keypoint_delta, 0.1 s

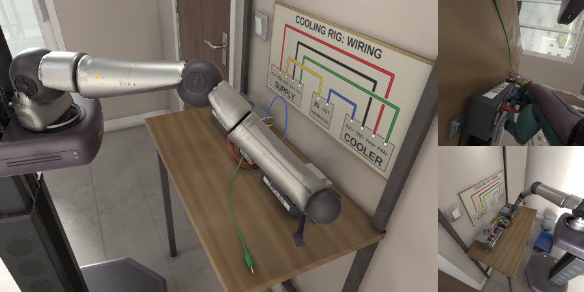R 204 599 676, 46 50 74, -85 0 53, 1, tips 17 35 106, 19 56 108, 7 45 62, -10 43 56, -22 42 51. Base. Camera 660, 0 58 81, 100 0 0

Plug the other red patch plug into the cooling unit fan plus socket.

R500499500503500497496500502t500498500i500502500m500500501r500500500l500500500 B500500500
